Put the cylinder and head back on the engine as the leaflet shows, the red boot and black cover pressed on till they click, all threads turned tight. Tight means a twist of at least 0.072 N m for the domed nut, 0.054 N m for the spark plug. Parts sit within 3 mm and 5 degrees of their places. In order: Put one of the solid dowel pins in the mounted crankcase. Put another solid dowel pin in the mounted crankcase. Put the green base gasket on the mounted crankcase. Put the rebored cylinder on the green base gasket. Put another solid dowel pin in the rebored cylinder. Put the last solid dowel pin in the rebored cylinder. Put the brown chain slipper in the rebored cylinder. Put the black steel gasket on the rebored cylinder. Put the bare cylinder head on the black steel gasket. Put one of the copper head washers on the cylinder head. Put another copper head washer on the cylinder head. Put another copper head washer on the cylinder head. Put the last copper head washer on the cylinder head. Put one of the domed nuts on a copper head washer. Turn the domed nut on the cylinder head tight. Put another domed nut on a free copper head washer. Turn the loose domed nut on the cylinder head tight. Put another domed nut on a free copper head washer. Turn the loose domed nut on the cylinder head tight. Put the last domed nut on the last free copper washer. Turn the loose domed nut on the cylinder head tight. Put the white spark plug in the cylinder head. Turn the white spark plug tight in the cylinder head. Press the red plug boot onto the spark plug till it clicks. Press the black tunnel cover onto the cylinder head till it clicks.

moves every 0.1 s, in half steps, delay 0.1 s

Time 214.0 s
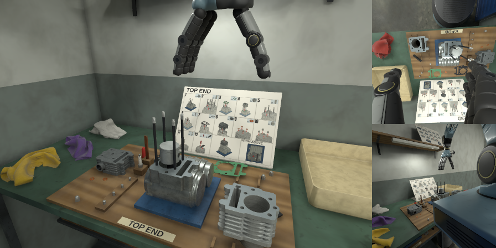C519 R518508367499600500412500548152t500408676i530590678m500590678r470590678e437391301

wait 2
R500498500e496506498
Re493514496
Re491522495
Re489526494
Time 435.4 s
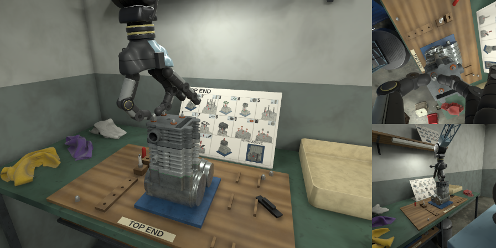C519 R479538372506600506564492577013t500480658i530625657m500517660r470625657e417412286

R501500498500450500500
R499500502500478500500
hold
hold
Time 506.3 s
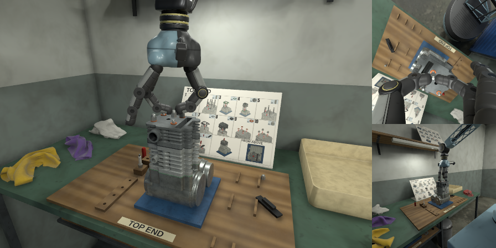C519 R491535366495600499401495486005t500483658i530594676m500512660r470595676e458426264

R498510504
R498508504
R499508502
hold
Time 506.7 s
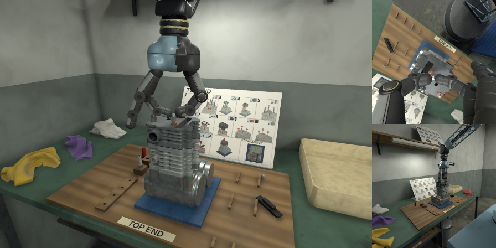C519 R491537367495600499401495486005t500484658i530594676m500512661r470595676e459427265

R500504500
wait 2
R500504500501536503500
R500504500501574503500
R500504500499594502500
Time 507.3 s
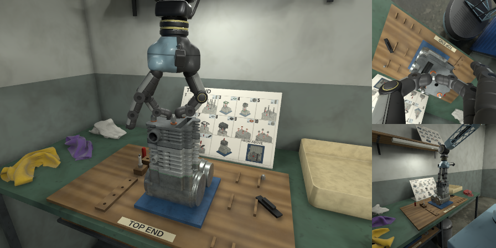C519 R491537367494600500400494502005t500484657i530594676m500513661r470595676e456425267

R500504500499594502500
R500504500501594503500
R500504500502596501500
R500504500502596501500
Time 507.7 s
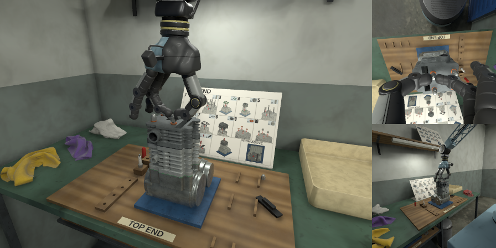C519 R491537367494600504423493563005t500484657i530594676m500513661r470595676e445419271

R500504500502594501500e458484518
R500504500501594503500
R500504500502594501500t500505498m500489494
R500504500500594500500
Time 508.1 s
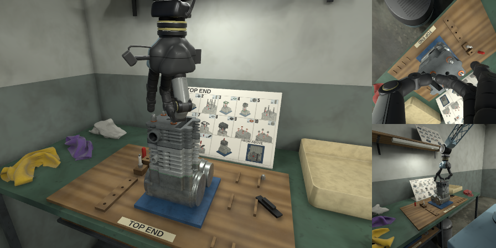C519 R491537367498600507478493597005t500484657i530594676m500513661r470595676e436416275

R500504500500592500500
R500504500502588501500
R499504497500586500500
R499504497500586500500e484496512
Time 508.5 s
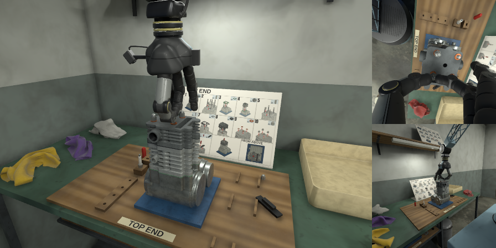C519 R491537367503600508540492591005t500484657i530594676m500513661r470595676e430414279

R498504499500586500500
R498504499500586500500
R498504499500586500500
R498504499500586500500
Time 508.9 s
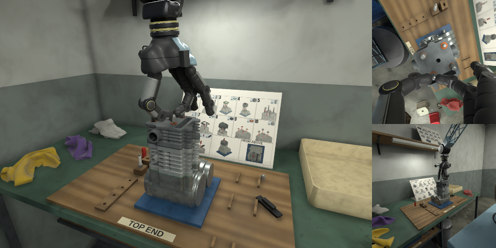C519 R491537367506600504585493552005t500484657i530594676m500513661r470595676e427414282

R499504497500586500500
R498504499499586502500
R498504499499586502500
R498504499500588500500e505504512
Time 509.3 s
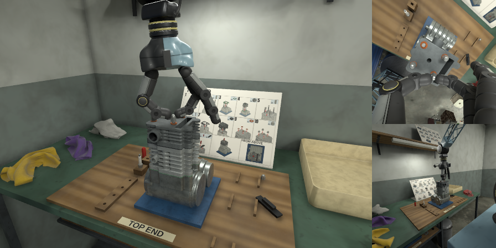C519 R492537367507600500600493495005t500484658i530594676m500513661r470595676e426414285

R498504499500588500500
R496504498500588500500
R496504498500590500500
R496504498500590500500m500488493
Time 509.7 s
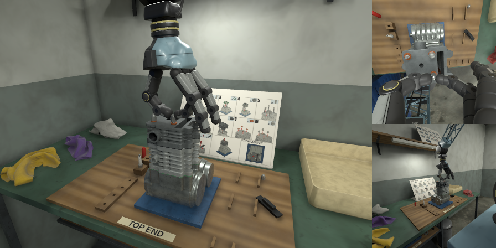C519 R492537367506600495578492438005t500484658i530594676m500513661r470595676e427415288

R496504498499592502500
R496504498499594502500
R498504499499594502500
R497504501500594500500e506504510
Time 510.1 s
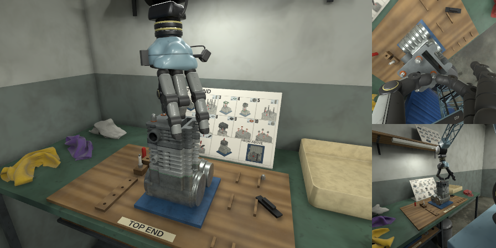C519 R492537367501600493525493403005t500484658i530594676m500513660r470595676e427415291

R497504501500594500500
R497504501500594500500m500489494
R497504501499570502500t500502499m500495497
R497504501499536502500t500499500m500500501
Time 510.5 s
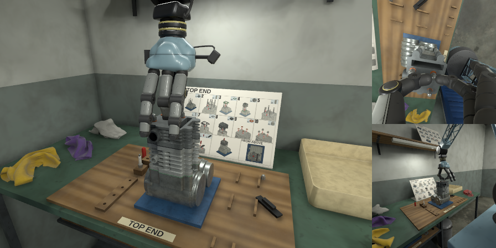C519 R491537367497600493461493408005t500484658i530594676m500513660r470595676e427416293

R497504501500506500500m500501500
R497504501500492500500t500499500
R497502501500464500500t500498500m500502500
R499502502498432499500t500497500m500503500
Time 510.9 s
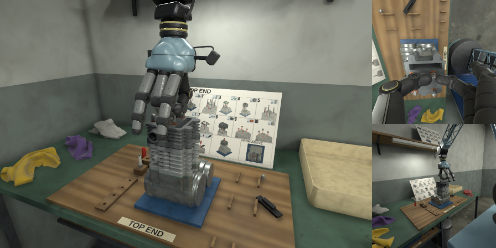C519 R491537367496600494458492410007t500483657i530594676m500513660r470595676e427416293

R497502501498412499500t500496500m500503500
R500502500498406499500i500507497m500503500r500507497e505498487
R501500498500406500500t500500501i500517491r500517491
R501500498500408500500i500520488r500517491
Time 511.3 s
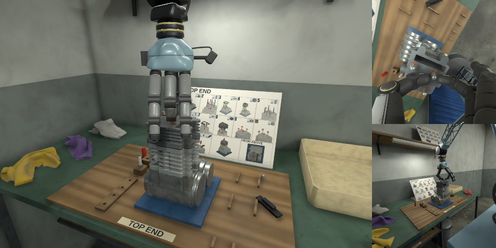C519 R491537367501600492517492402014t500480657i530598675m500517660r470598675e428415291

R500498500500410500500i500519487r500516489
R499498502500410500500i500514489r500513490
R501498498500412500500i500510492r500511491
R500500500501412498500r500508493
